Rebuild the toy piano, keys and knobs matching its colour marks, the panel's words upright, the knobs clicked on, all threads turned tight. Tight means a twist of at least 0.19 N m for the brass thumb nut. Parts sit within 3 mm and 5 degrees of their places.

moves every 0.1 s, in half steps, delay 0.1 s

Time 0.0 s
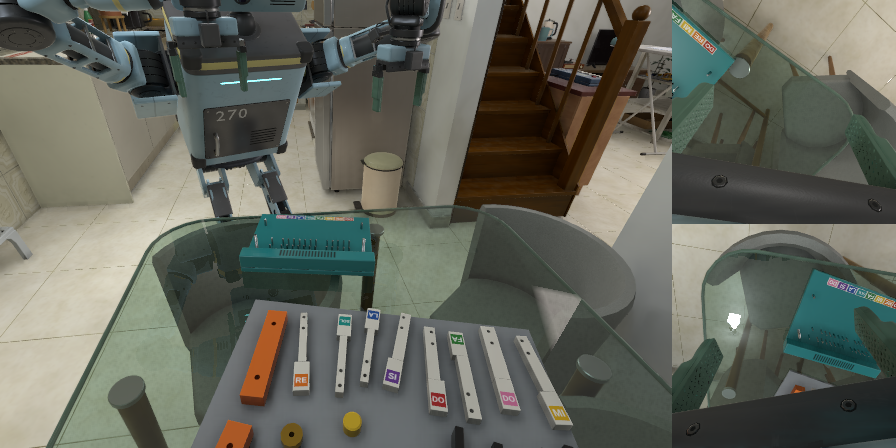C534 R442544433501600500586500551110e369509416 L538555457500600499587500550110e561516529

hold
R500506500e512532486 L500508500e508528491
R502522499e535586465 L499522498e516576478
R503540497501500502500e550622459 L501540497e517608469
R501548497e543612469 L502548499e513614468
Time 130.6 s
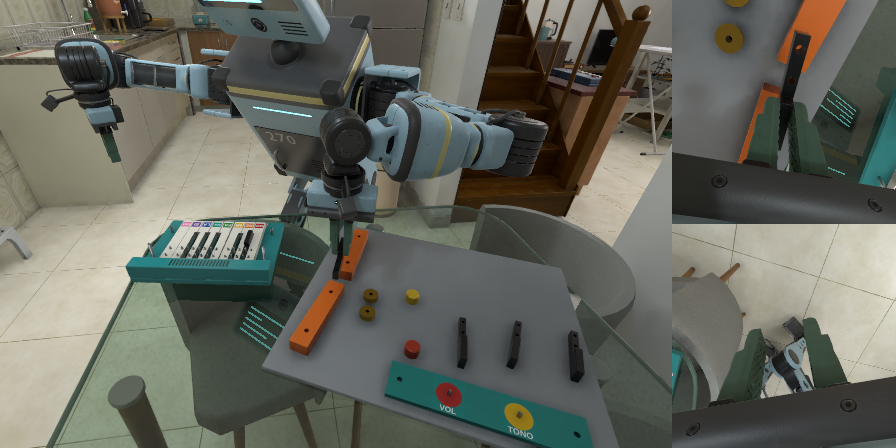C534 R365590454500600500438500579032e338551524 L498599380500600500401500516010e573554393

L404500542500492500500
L404500542500492500500e412490470
L402500542500492500500e410488475
L402500542501490502500e405494480
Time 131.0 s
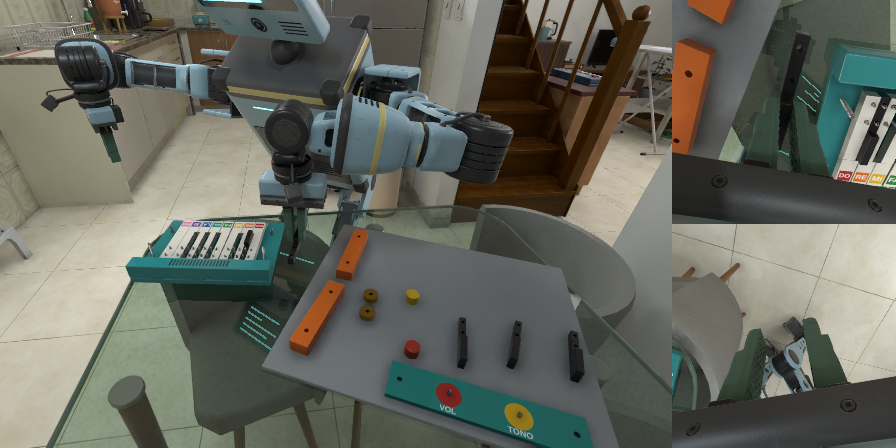C534 R365589454500600500438500579032e338551524 L479599388500600500401500510010e553552387

L406502541501490502500e403494487
L411506537500492500500
L419512535500494500500
L428522532500494500500
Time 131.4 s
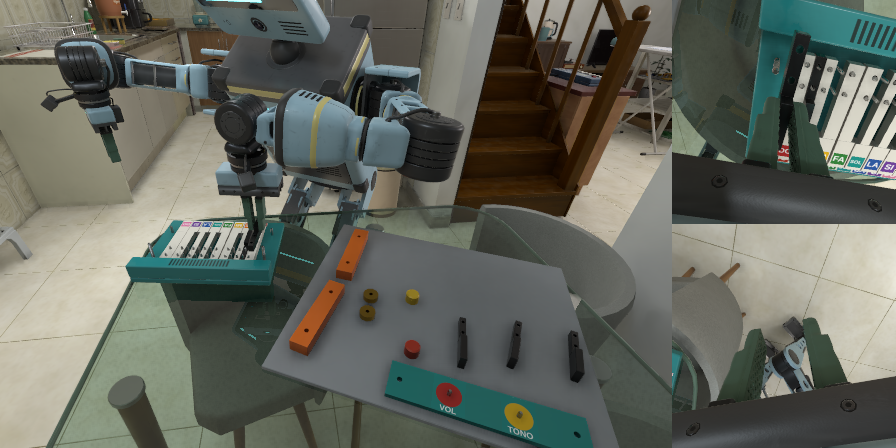C534 R365590454500600500438500579032e338551524 L459600397500600500400500504010e533552385

L452528522
L476530510499498503500
L490520503
hold
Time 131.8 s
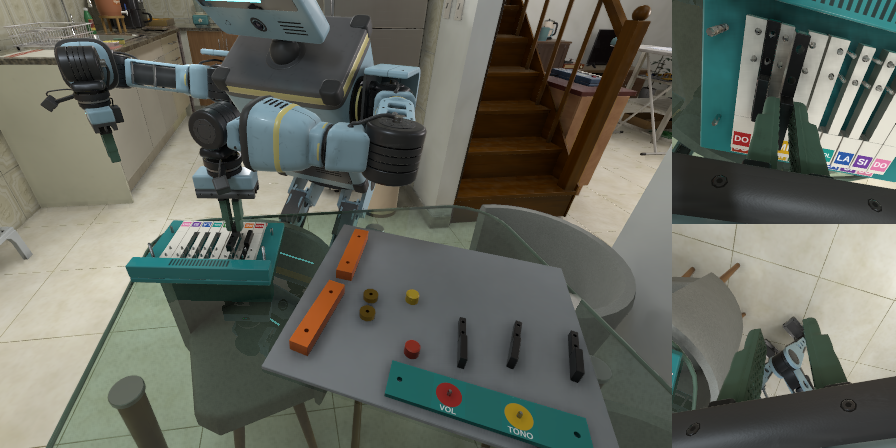C534 R365590454500600500438500579032e338551524 L450606401500600500400500501010e526555386

L500500500
hold
hold
L501504497503500501500
L501508497505500503500
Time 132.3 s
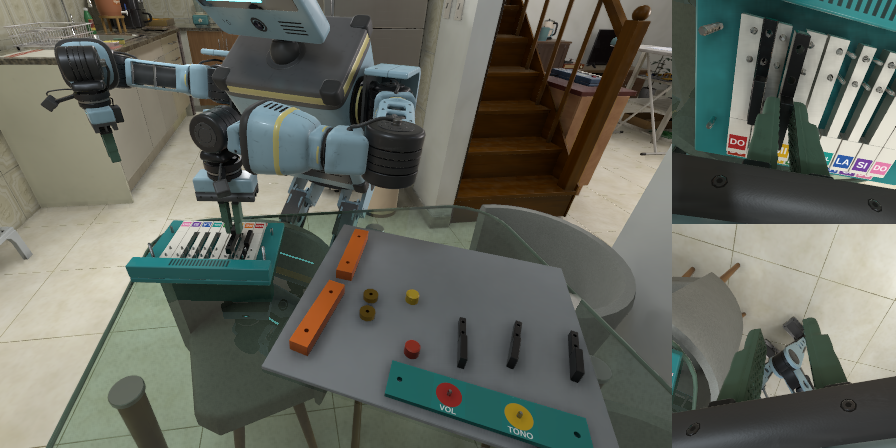C534 R365590454500600500438500579032e338551524 L450606401499600500400499501010e526555386

L499510498
L500510500
L500514500
L500516500
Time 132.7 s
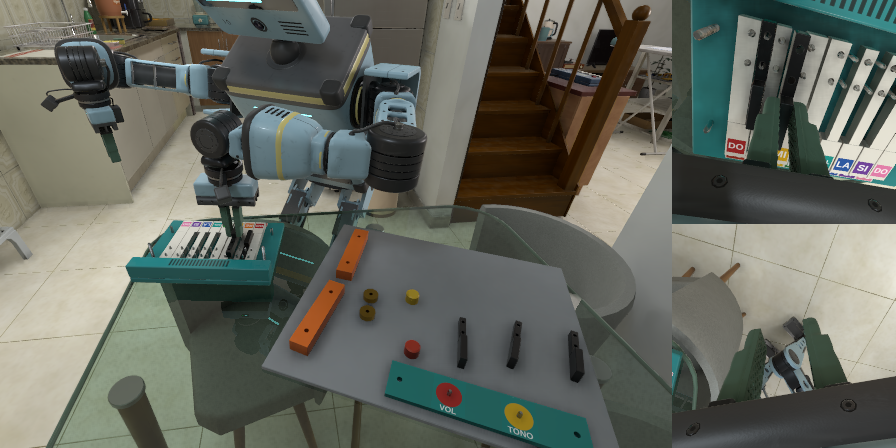C534 R365590454500600500438500579032e338551524 L450609401498600502400498501010e527557385

L500510500
L500504500
hold
hold
